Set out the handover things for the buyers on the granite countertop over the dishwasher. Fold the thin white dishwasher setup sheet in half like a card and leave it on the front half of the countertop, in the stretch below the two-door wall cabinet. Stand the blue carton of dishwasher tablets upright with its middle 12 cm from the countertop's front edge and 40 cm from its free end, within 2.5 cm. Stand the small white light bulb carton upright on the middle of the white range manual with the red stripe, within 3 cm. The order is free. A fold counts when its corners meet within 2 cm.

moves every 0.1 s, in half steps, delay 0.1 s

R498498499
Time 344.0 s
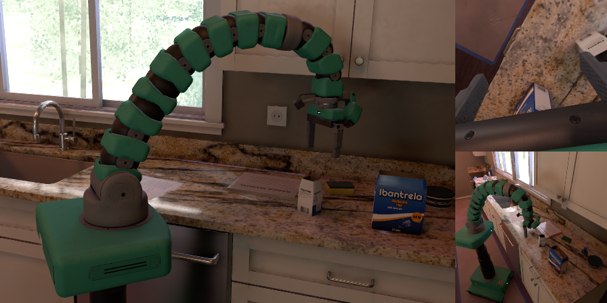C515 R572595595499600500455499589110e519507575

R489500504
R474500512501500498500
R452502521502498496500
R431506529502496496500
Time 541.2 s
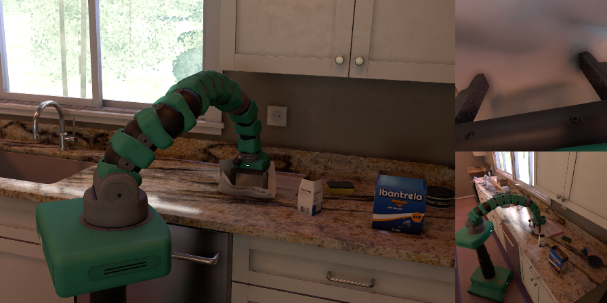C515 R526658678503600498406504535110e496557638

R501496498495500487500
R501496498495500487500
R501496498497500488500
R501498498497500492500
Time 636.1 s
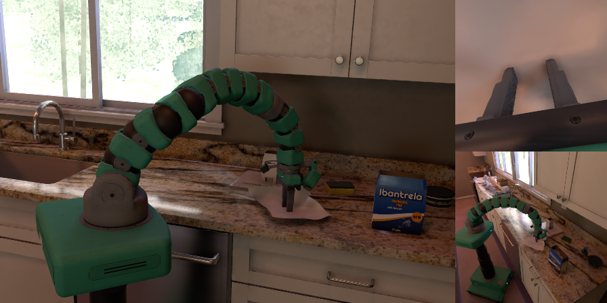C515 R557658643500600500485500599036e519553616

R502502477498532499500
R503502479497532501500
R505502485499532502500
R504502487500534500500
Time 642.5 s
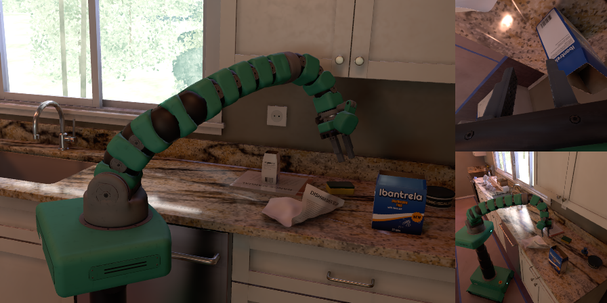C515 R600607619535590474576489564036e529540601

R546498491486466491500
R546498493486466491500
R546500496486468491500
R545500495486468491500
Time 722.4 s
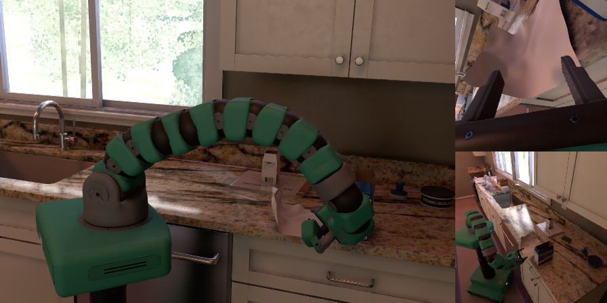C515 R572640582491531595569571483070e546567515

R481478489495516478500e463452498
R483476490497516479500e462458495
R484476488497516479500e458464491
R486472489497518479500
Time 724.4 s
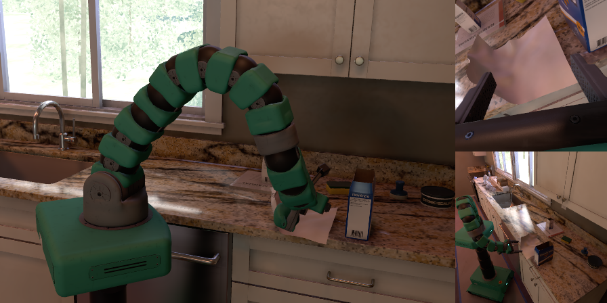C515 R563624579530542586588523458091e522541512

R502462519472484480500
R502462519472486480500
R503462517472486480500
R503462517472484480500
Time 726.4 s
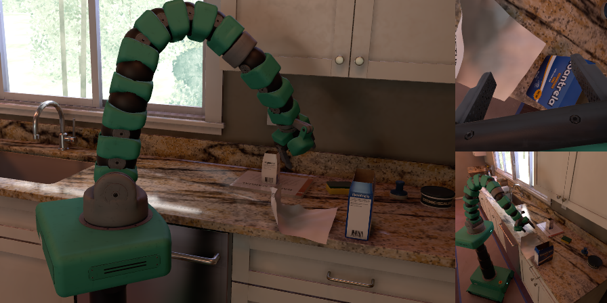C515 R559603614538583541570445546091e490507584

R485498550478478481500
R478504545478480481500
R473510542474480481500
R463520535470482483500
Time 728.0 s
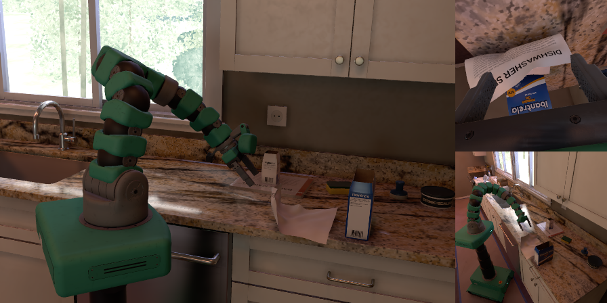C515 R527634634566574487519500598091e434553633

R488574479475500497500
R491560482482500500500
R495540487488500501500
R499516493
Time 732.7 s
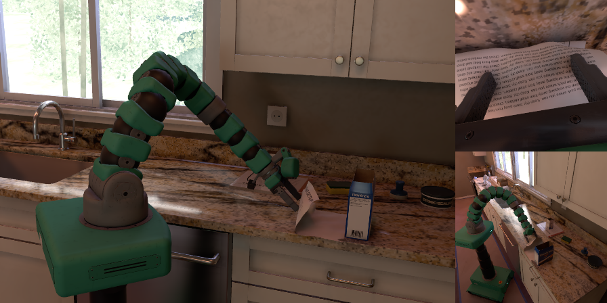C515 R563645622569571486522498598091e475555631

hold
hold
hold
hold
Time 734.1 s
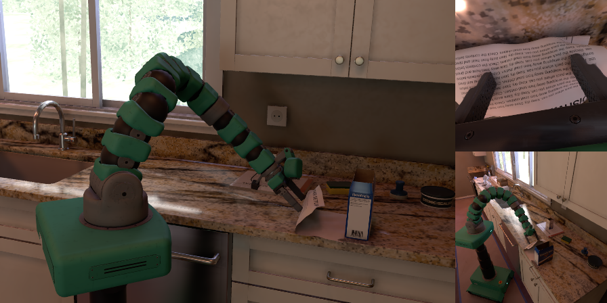C515 R567645620569570483525499597091e478556630

R522504495500506500500
R521506493500506500500e531500495
R518508491500506500500e531502495
R516508494500506500500e528508498
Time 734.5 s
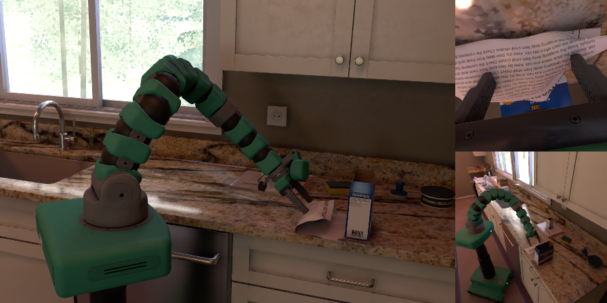C515 R571647619568571479530499595091e485557629

R517506497
R515506496500504500500
R508502497
R502498496
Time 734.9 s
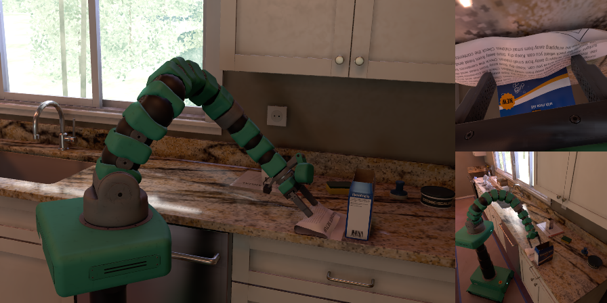C515 R575649618567571477533500594090e489558628

hold
hold
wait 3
R500502500500502500500
R500504500500504500500
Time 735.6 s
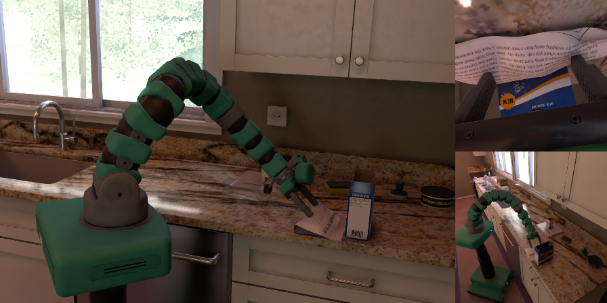C515 R575649618567571477533499594091e489558628

R500506500500506500500e512502503
R500506500500506500500e512504503
R502508501500504500500e514508502
R501508498500504500500e514508502
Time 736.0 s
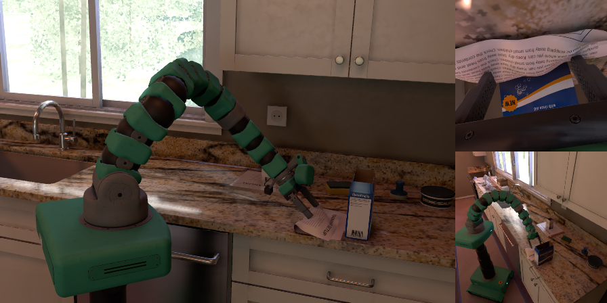C515 R575650618566571475537499593090e491559628

R501510498499506502500
R500512500
R500510500500504500500
R502508501498504499500
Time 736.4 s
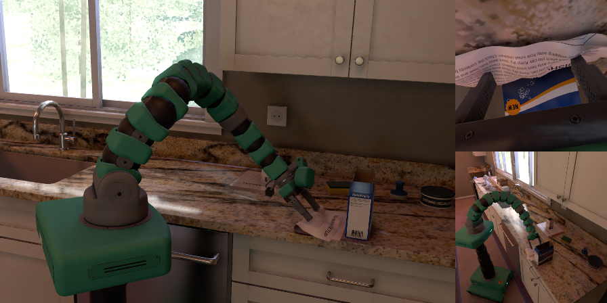C515 R575653618565571472540499592090e493561629

R502506501
R500502500499500502500
hold
hold
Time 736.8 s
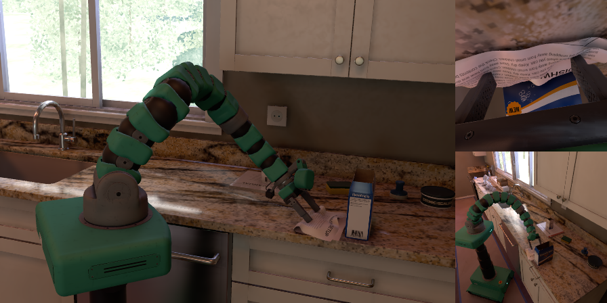C515 R575654618565570471541500591090e493561629

hold
hold
R501500498500498500500
R501500498500496500500
R498500499500496500500
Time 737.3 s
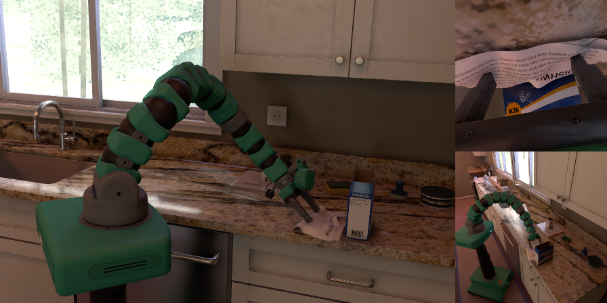C515 R575654618565570472540500592091e493562628

R500498500500496500497
R500498500500496500509
R500498500500496500500
R500498500500494500500
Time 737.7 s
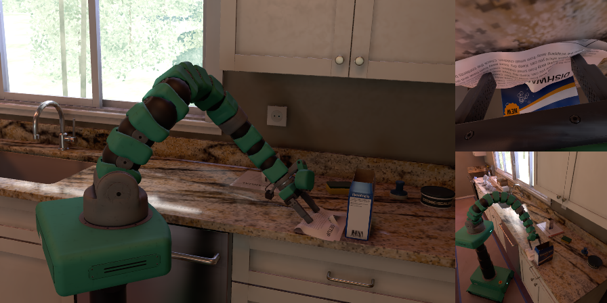C515 R575654618566570474537500593089e492562628

R500498500
R500498500500496500500
R500498500500496500500e505498503
R500498500502494501500e506494501
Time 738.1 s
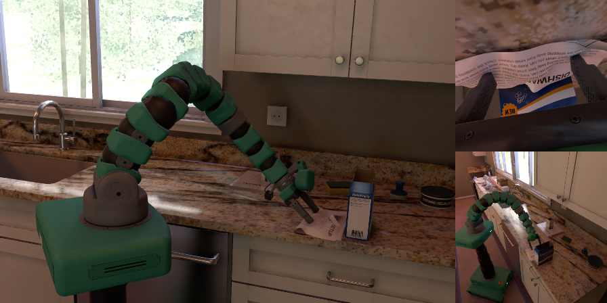C515 R575654618567570476534500594090e492562628

Re503498499
R498498499500496500500
R499500497500496500500
R499500497500496500500
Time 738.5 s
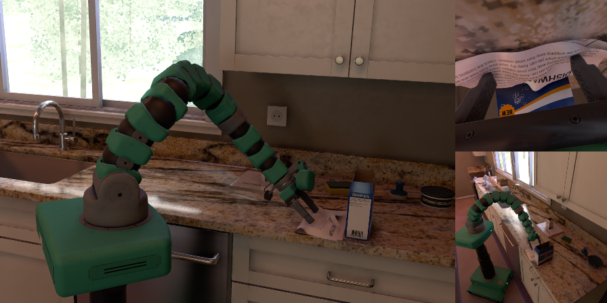C515 R575654618567571479531499595090e492562628

R499500497500496500500
R498500499500496500500
R498500499500494500500
hold
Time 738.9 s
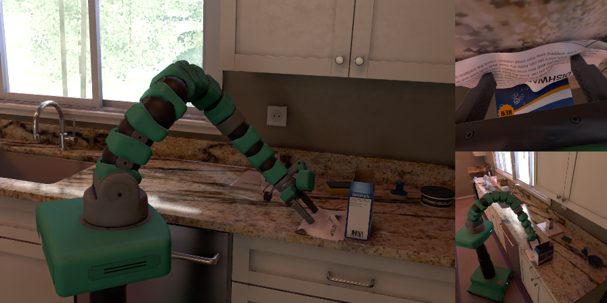C515 R575654618568570481527500596090e490562628

R499500502500496500500
R499500502500496500500
R500500500500494500500
hold
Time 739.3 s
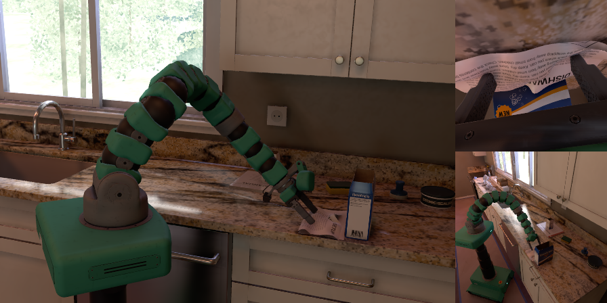C515 R575655618569570483524499597090e490563627

hold
hold
hold
R498502499e505498503
R498508499
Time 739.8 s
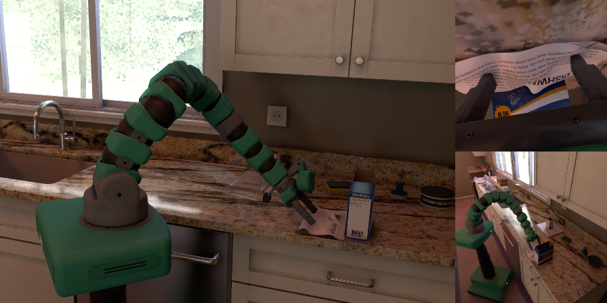C515 R575655618569570484524499597090e490563627

R498510499
R500510500
R500508500
hold
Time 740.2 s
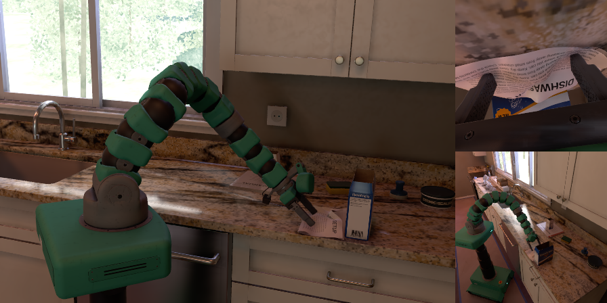C515 R575656618569570483524499597090e490564627

R500506500499500502500
hold
hold
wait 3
R501492498
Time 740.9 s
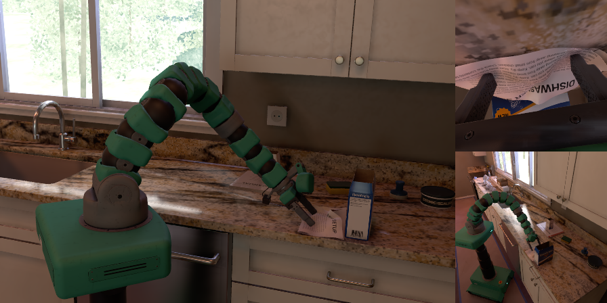C515 R575656618569570483524500597090e490564628

R501476498
R501462498501502503500
R499456497500502504500
R500452496501502512500
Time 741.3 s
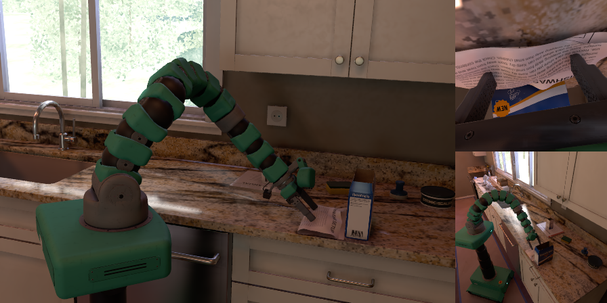C515 R575650618568571483524500597090e491557627

R500450496503504517500
R498450495506506520500
R497452496507506521500e552422452
R497454496505506522500
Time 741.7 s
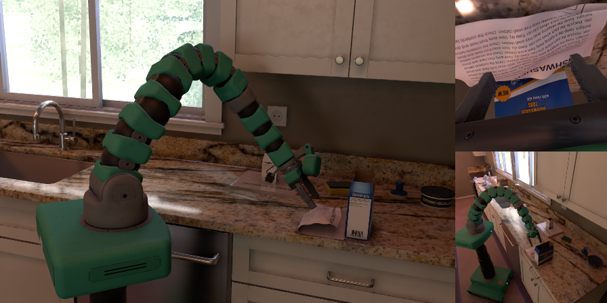C515 R574640618556581484527499596090e501538618

R497456496505504522500
R497458496505504522500
R497454496506504520500
R497462496505504518500
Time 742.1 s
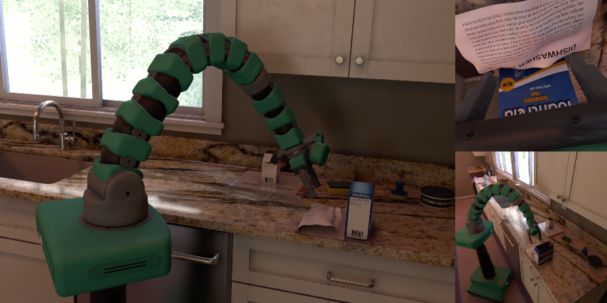C515 R574631617542590487530500595090e511527606

R497472496505504513500
R497484501
hold
R498496499499500502500
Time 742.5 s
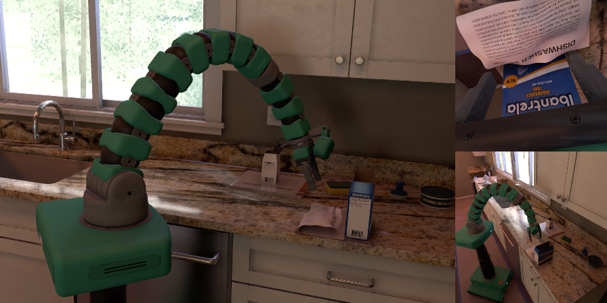C515 R573628617536592488531500595090e513524602

hold
hold
R494512495498498495500
R491526487497498488500
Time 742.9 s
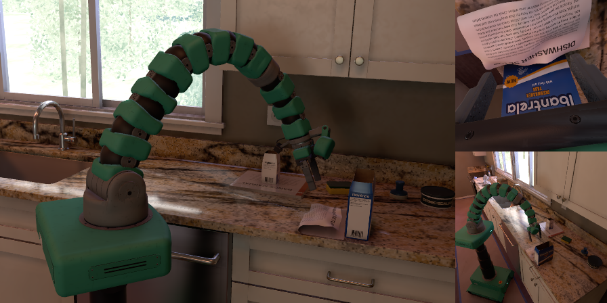C515 R573629617537592488531500595090e513525602

R487542481495496482500
R483552474494496480500
R482554473494496480500e454554549
R483552476495496482500
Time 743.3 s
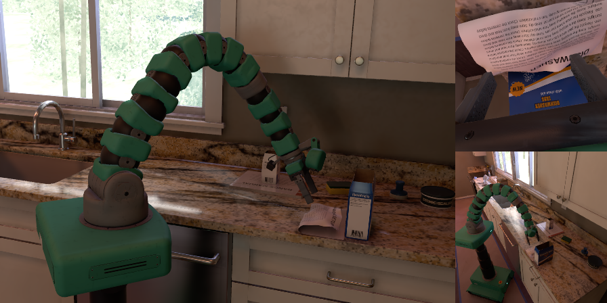C515 R570640611550585484529501596090e504534612

R487546485497496488500
R492542489
R495538493
R497532501500498500500
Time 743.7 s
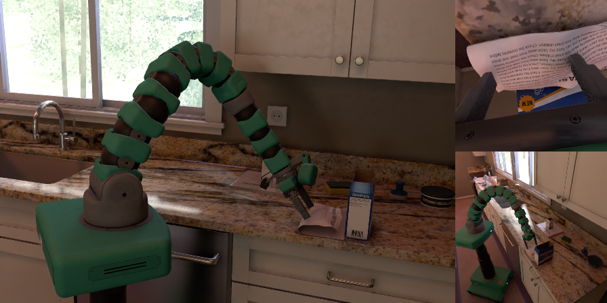C515 R568649609555582484527501596090e499545619

R497524501
R498518499
R498514499
R498512499
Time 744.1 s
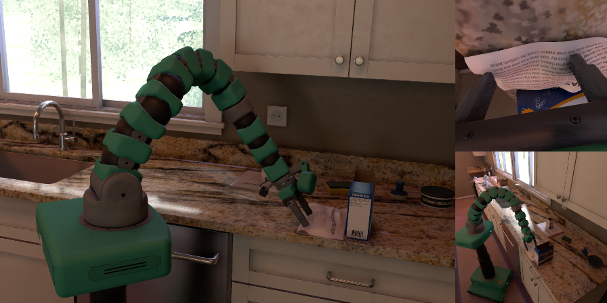C515 R568654609555582484527501596090e498550621

R498512499
R498514499
R499512497
hold
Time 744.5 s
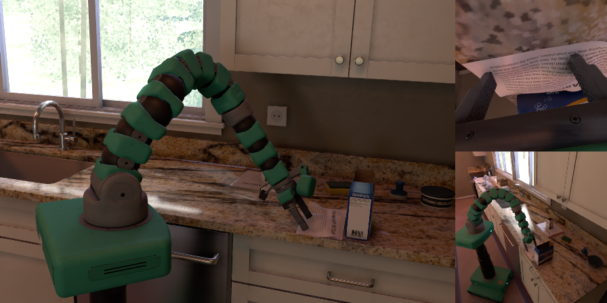C515 R568657609556582484527500596090e498553622

hold
hold
R500488500
R500474500
R500462504
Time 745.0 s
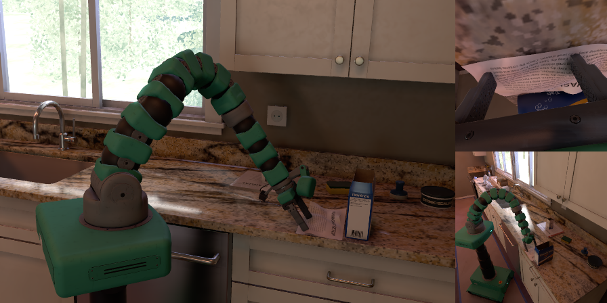C515 R568656609556582485526500596090e498550621

R503458512
R509460533500500504500
R514464553503500508500
R518466560503500508500
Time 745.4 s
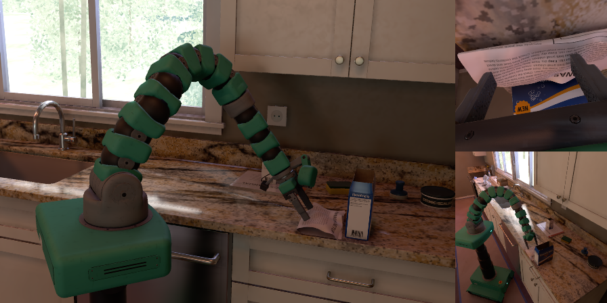C515 R569648614553583485526501596090e502541618

R515466561503498508500
R511472547501500507500
R509478533501500503500
R503488517
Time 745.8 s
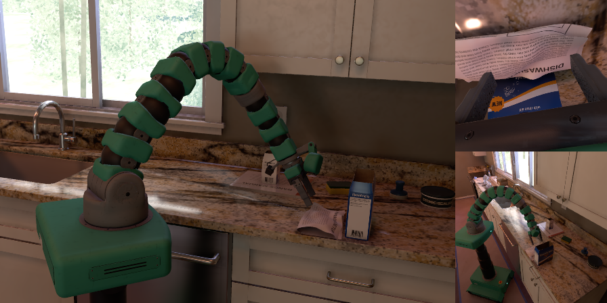C515 R573642626549586486526501597090e508537618

hold
hold
R503504499499504497500
R507510499498508495500
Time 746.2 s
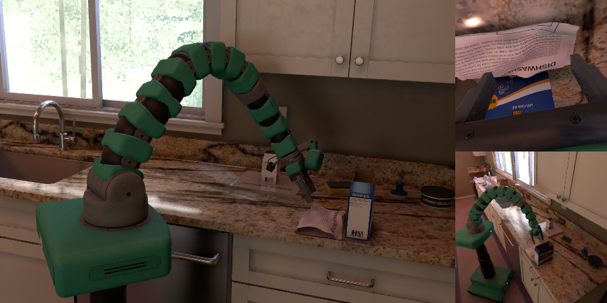C515 R573641627549586486526501597090e507537618

R509514500497508492500
R509514500498508490500
R506518501500508491500
R504522502499506493500
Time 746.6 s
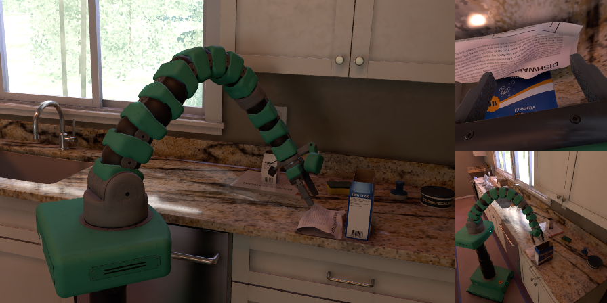C515 R575645627553583481532501595090e506544624

R502522501
R498522499
R499520497
R498518499
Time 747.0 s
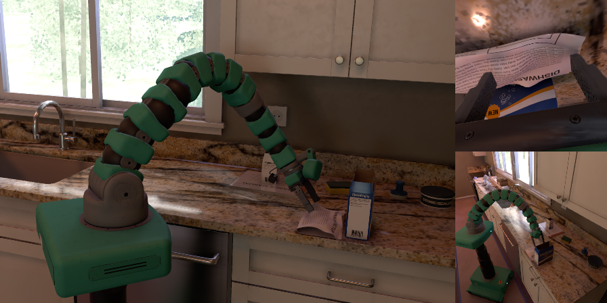C515 R576650627554582480534501594090e506549626

R497516501
R496516500
R498516499
R498514499500498500500
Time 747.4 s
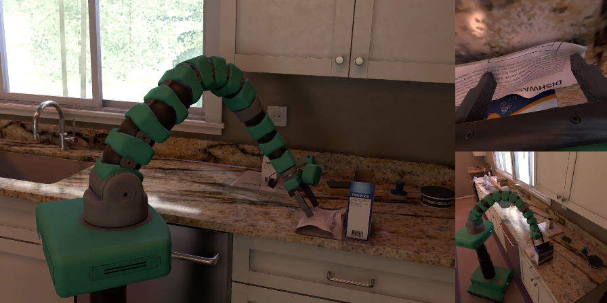C515 R576654627554582480534501594090e506552627

R498514499
R498514499
R500510500
hold
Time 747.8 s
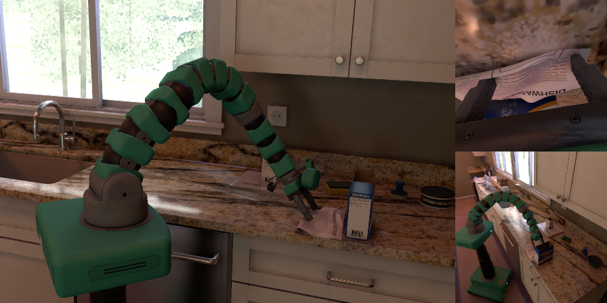C515 R575657627554581480534501594090e506554627

hold
hold
R501490498
R501478498
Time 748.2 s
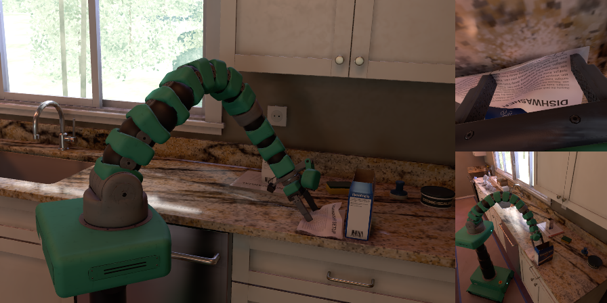C515 R575657627554582480534500594090e506554627

R500466500501500503500
R500458500502500505500
R503454495504500511500
R503452490506500516500
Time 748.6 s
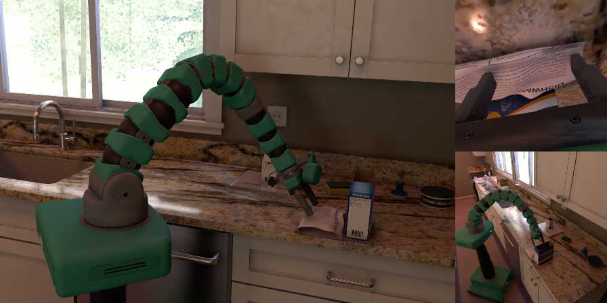C515 R576650627552583481533500594090e508545623

R502452487506500520500
R501452489507498523500
R501452489507498523500
R500454487507500523500
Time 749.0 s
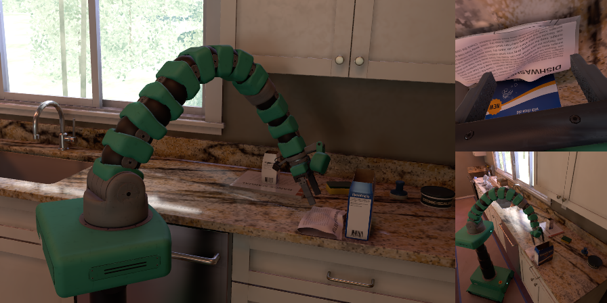C515 R576640625539591487532500595090e516534610

R500456491507500521500
R501460489506500520500
R499468493503500517500
R500476496504500511500
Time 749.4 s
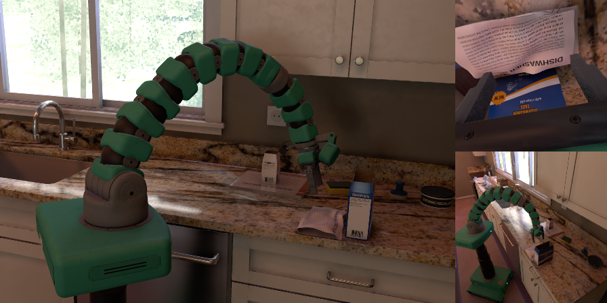C515 R576631623524597492532500595090e521530601

R497488496
hold
R500496500500500500500
hold
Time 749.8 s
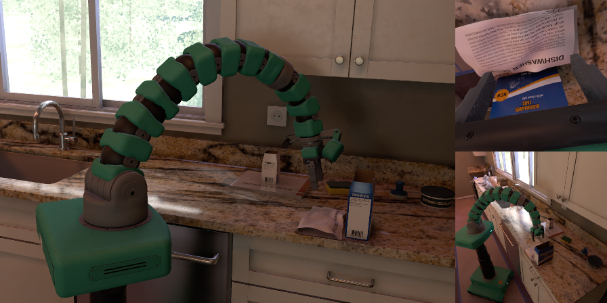C515 R576629623520598493532500595090e522529600

R500496500500500500460
R500498500500500500460
R498498499500500500460
R498498499500500500469
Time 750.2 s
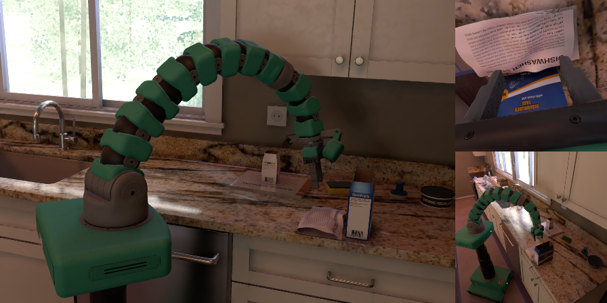C515 R576629623520598493532500595051e522529600

hold
hold
hold
hold
R499496493499494497540
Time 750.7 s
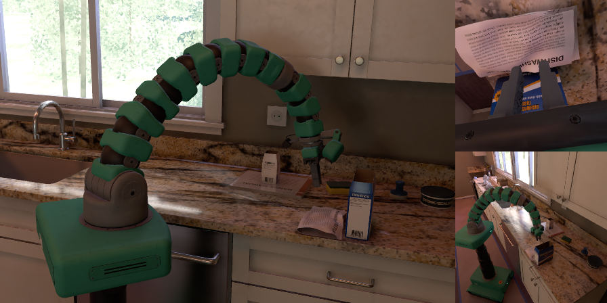C515 R576630623520598493532500595020e522529600

R498496486500488496540
R497494479501480494540
R495494473501474494540
R498492468502470492540e496486449
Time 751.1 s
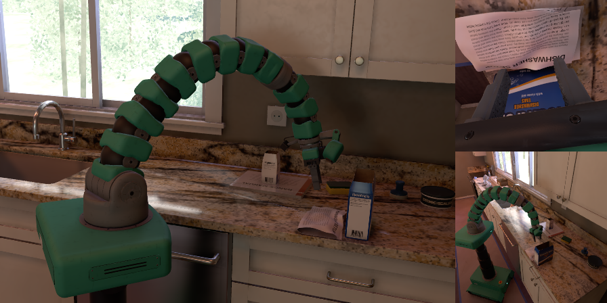C515 R576629619525597496518499598062e520527595

R497494465500466491540e494488444
R495494464500464491519
R495492464501466489500
R495494464503466490500
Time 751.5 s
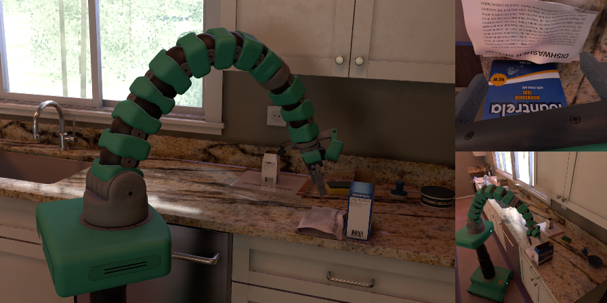C515 R575628612533594504492499600110e518524583

R495496464502466492500
R497494465500466491500
R496494462501464489500
R495500464504464491500
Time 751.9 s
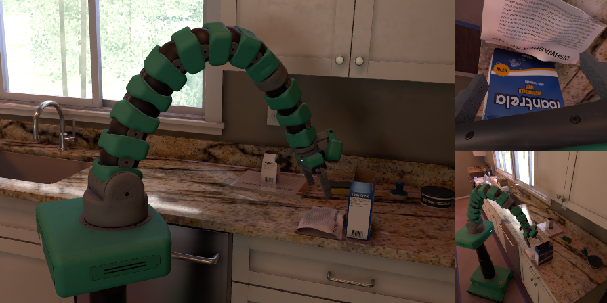C515 R574628605538592514466500594110e517522571

R496506462506466492500
R497512465506468492500
R495518464508466493500
R497520465511466492500
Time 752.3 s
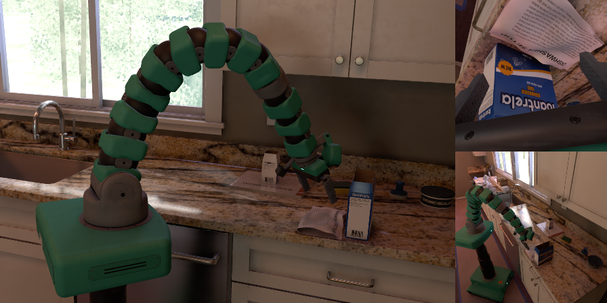C515 R573630598538588528443499582110e518526553

R496522462511468492500
R494524466511470492500
R495522469511470492500
R494520471510472494500
